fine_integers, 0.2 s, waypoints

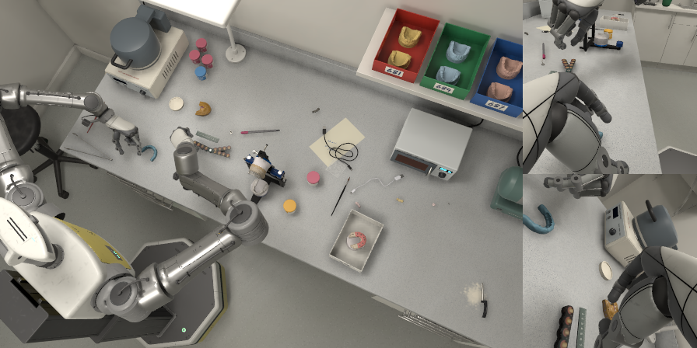R 592 84 116, 41 5 -91, 14 98 12, 13, tips 16 30 122, 18 70 124, 7 47 80, -11 43 72. L 420 266 90, -52 -35 -78, -57 82 0, 36, tips 13 -15 134, 16 -87 136, 7 -47 80, -11 -43 71. Base. Camera 382 -651 1599, 17 28 -95, 62 -78 -12
59215,8437,11623,2332,27165,1273,1259,1626,2983,12227,1819,7029,12388,678,4694,8015,-1095,4318,7168,42042,26618,8990,7404,-23734,2524,3555,1273,-1509,13432,1621,-8688,13556,651,-4680,7983,-1063,-4327,7115,0,0,0

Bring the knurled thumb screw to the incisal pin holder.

61721,8008,11800,4719,27199,1148,777,1626,3083,12227,1819,6930,12388,578,4694,8015,-1095,4318,7068,42037,26598,8974,7409,-23740,2513,3610,1296,-1510,13434,1616,-8754,13500,652,-4681,7993,-1065,-4371,7088,11,-20,-1
